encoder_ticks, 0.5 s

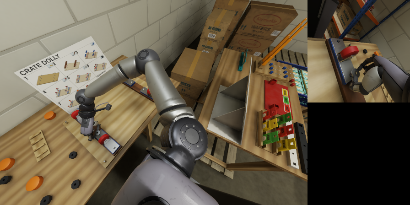R joints 105 38 60 101 -43 -52 -77, 416 -15 67, 0 0 -100, -42 91 0, 11, tips 15 22 91, 15 54 92, 6 38 52, -8 36 47. Torso joints 734. Base. Head -54 57. Camera 92 -58 593, 31 -44 -84, -81 -58 0
3240,2482,2726,3199,1564,1453,1169,11,15,22,91,15,54,92,6,38,52,-8,36,47,734,0,0,2048,1430,2700

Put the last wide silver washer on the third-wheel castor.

3233,2478,2724,3194,1563,1458,1165,0,15,27,89,16,48,89,6,38,52,-8,36,47,734,0,0,2048,1431,2699
